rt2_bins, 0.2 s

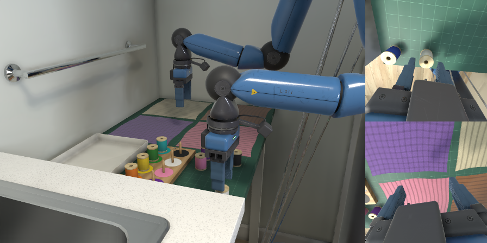R 487 -226 112, 0 0 -100, 0 -100 0, 94. L 270 231 66, 0 0 -100, -18 -98 0, 45. Base. Camera 180 846 437, 26 -90 -35, -96 -27 -3

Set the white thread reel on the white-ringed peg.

0 128 128 128 128 128 128 0 128 128 126 128 128 128 132 128 128 128
